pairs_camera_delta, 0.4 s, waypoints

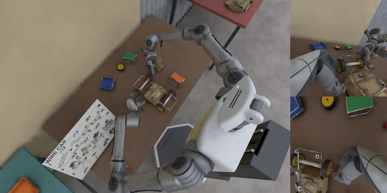R 53 -167 1309, 29 96 -1, -32 11 94, 4, tips 16 36 134, 17 65 135, 7 48 68, -11 46 60. L -36 9 1229, 53 -29 80, 73 64 -25, 39, tips 12 -13 134, 16 -89 135, 7 -47 80, -11 -43 72. Base. Camera 1204, 1 -38 -93

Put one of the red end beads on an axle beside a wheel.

R: position x=-6 y=+7 z=-3 grip=-4 thumb thumb_x=+1 thumb_y=+11 thumb_z=-3 index index_x=+2 index_y=-10 index_z=-3 middle middle_x=+0 middle_y=+0 middle_z=+0 ring ring_x=+0 ring_y=+0 ring_z=+0 | L: position x=+1 y=-1 z=+0 rotation rx=+0.0 ry=+0.2 rz=+0.3 grip=-1 thumb thumb_x=+0 thumb_y=+0 thumb_z=+0 index index_x=+1 index_y=+1 index_z=+0 middle middle_x=+0 middle_y=+0 middle_z=+0 ring ring_x=+0 ring_y=-1 ring_z=+0 | base forward=+0 left=+0 turn_left=+0.0
